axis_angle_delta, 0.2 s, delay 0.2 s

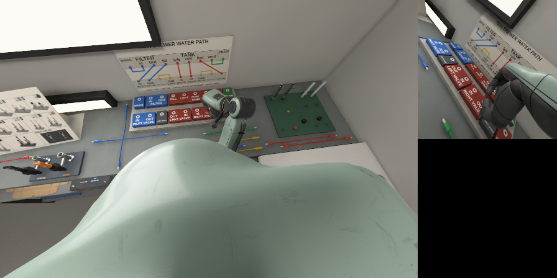R 475 -159 1062, 21 5 -98, 95 24 21, 3, tips 22 38 129, 24 69 132, 8 52 85, -13 49 75. Base. Camera 86 -20 1641, 38 -14 -91, -34 -94 0

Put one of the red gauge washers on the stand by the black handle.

position: 4.4 10.8 1.3; rotation: -0.03 -0.03 1.00 6.9; gripper: 0.0; thumb: 0.0 0.3 -0.1; index: 0.1 -0.3 -0.2; middle: 0.0 0.0 0.0; ring: 0.0 0.0 0.0
base: 0.0 0.0 0.0
